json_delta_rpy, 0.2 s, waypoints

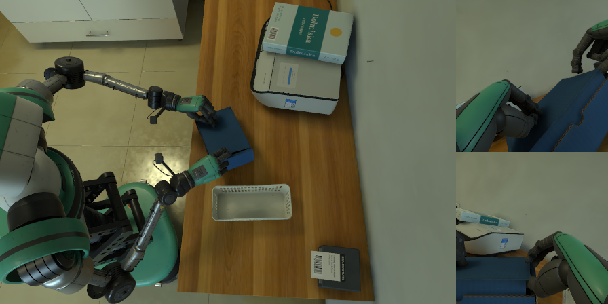R 566 -87 135, 67 32 -67, 74 -20 65, 17, tips 14 32 124, 24 63 125, 6 64 125, -10 40 66, -22 39 59. L 592 55 103, 44 -57 -69, -67 31 -68, 0, tips 16 -48 121, 25 -52 126, 7 -52 127, -10 -41 62, -22 -39 56. Base. Camera 481 -480 1078, 10 38 -92, 90 -43 -8

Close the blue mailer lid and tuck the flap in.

{"right": {"position": {"x": -0.1, "y": -3.4, "z": -9.0}, "rotation": {"roll": 2.2, "pitch": 0.0, "yaw": 0.0}, "grip": 0.14, "thumb": {"thumb_x": 5.5, "thumb_y": 3.5, "thumb_z": -0.6}, "middle": {"middle_x": 0.1, "middle_y": 0.5, "middle_z": 0.0}, "ring": {"ring_x": 0.0, "ring_y": -0.1, "ring_z": 0.0}, "little": {"little_x": 0.8, "little_y": 0.6, "little_z": 0.6}}, "left": {"position": {"x": -0.7, "y": -5.2, "z": -9.0}, "rotation": {"roll": 0.3, "pitch": 0.5, "yaw": 0.0}, "thumb": {"thumb_x": -0.7, "thumb_y": 1.6, "thumb_z": 0.6}, "index": {"index_x": -2.9, "index_y": 8.2, "index_z": -3.1}, "middle": {"middle_x": -0.9, "middle_y": 7.4, "middle_z": -3.3}, "ring": {"ring_x": -0.1, "ring_y": -0.1, "ring_z": 0.2}, "little": {"little_x": 0.3, "little_y": 0.0, "little_z": 0.0}}, "base": {"forward": -0.1, "left": -0.1, "turn_left": 0.0}}
